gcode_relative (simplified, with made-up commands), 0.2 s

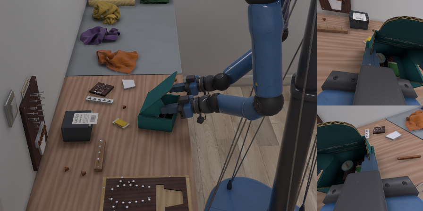R 434 -30 104, 95 10 -28, 10 -99 -2, 2. L 415 131 105, 95 12 -28, 13 -99 1, 2. Base. Camera -52 1534 1173, 27 -77 -58, -95 -32 -1

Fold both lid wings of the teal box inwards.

T1 G91 G1 X-1.6 Y-0.1 Z-3.3 A-0.2 B-1.7 C0.0 S2.7
T2 G91 G1 X-2.1 Y-0.5 Z-3.2 A0.2 B-2.2 C-0.3 S2.7
